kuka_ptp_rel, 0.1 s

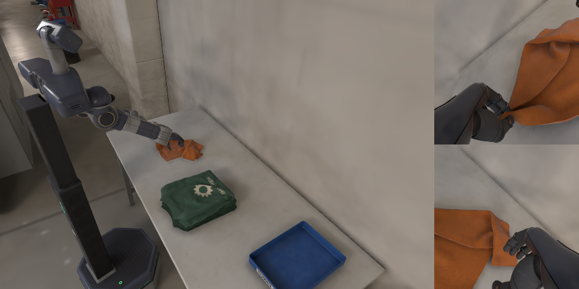R joints 7 51 -102 59 11 -55 94, 548 -3 107, 7 0 -100, 99 -7 7, 54, tips 15 12 124, 21 81 125, 4 82 125, -13 82 122, -28 84 109. L joints 53 37 -93 59 24 -26 25, 551 233 58, 4 -1 -100, -99 12 -4, 0, tips 18 -47 121, 19 -62 126, 4 -57 125, -13 -52 121, -27 -54 109. Torso joints 800. Base. Camera -288 -1315 1231, 55 59 -59, 73 -68 -1

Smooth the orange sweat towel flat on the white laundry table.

R: PTP_REL {A1 -1.69, A2 -0.95, A3 0.76, A4 -1.43, A5 0.34, A6 -0.08, A7 0.49}
R: GRIP(54.1)
